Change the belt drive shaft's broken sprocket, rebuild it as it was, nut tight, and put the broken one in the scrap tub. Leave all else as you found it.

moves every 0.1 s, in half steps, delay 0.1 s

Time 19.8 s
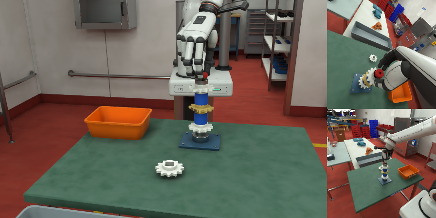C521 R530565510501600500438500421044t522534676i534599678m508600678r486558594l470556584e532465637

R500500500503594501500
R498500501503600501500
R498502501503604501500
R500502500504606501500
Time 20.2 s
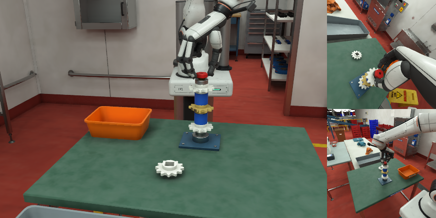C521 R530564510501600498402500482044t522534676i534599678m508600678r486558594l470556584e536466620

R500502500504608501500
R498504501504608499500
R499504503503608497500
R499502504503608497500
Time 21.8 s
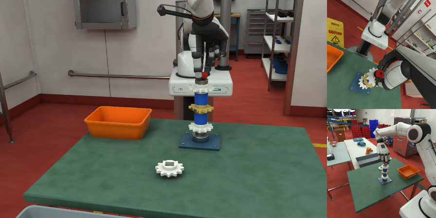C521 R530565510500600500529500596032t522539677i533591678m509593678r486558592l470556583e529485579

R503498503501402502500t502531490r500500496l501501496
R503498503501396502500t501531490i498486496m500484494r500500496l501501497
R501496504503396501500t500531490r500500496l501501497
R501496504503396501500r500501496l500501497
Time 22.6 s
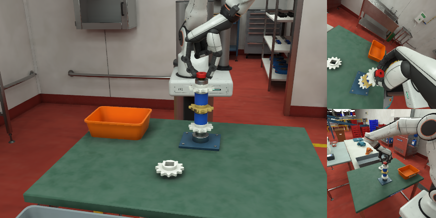C521 R530565509500600501409500542030t523540676i534590678m509591678r486558583l470558575e540473597

R499496504498396501500
R500496506498398501500r500502498l500501499
R498496507498398501500
R497496505498406501500
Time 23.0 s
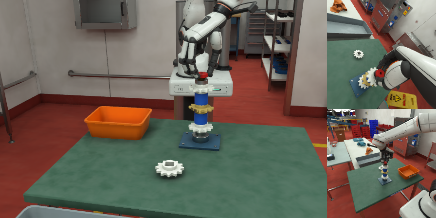C521 R530565509500600501410501457030t523540676i534590678m509592678r486560580l469559572e536466620

R497496505497418499500
R497496505497430499500
R497498505497436499500
R497496503497448499500t499531490r500501500
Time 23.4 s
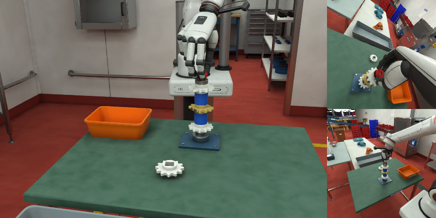C521 R530565510500600501450501413030t522540676i534590678m509592678r486560579l469560572e533465636

R495496504497460499500
R495498504497462499500
R497498503500462500500
R494496502500462500500
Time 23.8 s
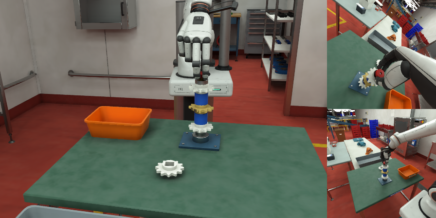C521 R530565510500600500481500402030t522540676i534590678m509592678r486561580l469560572e533465640

R494498502499462498500
R494498502499464498500
R494498502500462500500t498531490
R494498502500462500500
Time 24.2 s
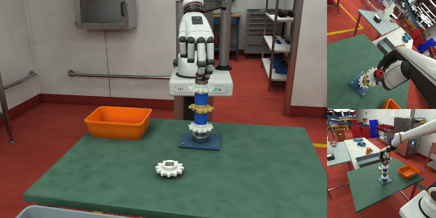C521 R530565510500600501508501400030t522540676i534590678m509592678r486561580l469560572e533465639

R494498502499462498500
R494498502499460498500
R494498500499454498500
R496498499500446500500
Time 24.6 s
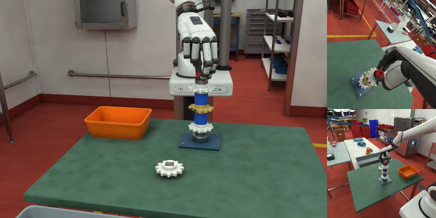C521 R530565510500600500538500408030t522540676i534590678m509592678r486561580l469560572e533465634

R496498499500442500500
R496498499501434497500
R496498499501424497500
R495498497502414499500
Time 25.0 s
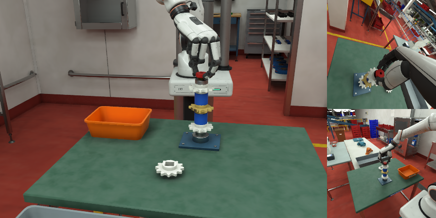C521 R530564510500600500576500435030t521540676i534590678m509592678r486561580l469560572e530466623

R496498499502406499500
R497498499502398499500t499522494i498490497m500489496
R497498499504398499500t500506498i500497499m500497499
R499498498504408499500t500499500i500501500m500501500
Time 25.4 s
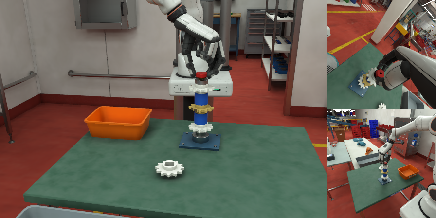C521 R530564510499600498600501501030t521540676i534590678m509593678r486561580l469560572e524471604

R499500498504442499500t500499500i500501500m500501500
Rt499499500i500502500m500502500
Rt500498500i500502500m500503500
Rt500495500i500506500m500506500r500499502l500499502
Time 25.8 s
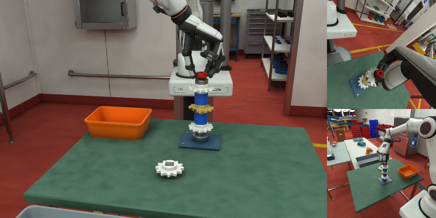C521 R530564510500600499593500536035t521538677i534593678m509595678r486561580l469560572e522477591

Ri499506500m500504500r500496505l501498505
R501498502r500497509l502496506
R500498500500514500500t500499500r500499506l500499505
R500500500500532500500t500501500r500500503l500500505
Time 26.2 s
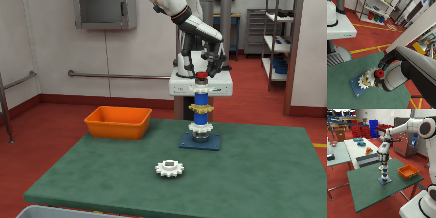C521 R530564510500600500594500535045t521533677i534599678m509599678r486557585l469557577e522477591

R499498503500560500500r500500503l500500504
R499498504498586501500
R499496504498598501500r500500503l501500502
R501494504496598501500r500500503l501500502
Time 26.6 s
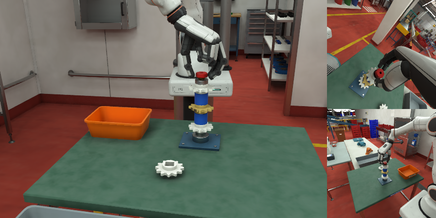C521 R530565509500600502599501484044t521534677i533599678m509599678r486557590l469556582e523472601

R501496502496592501500r500500503
R499496503496582499500l500499501
R499496503494576502500l500499501
R499496503494564502500
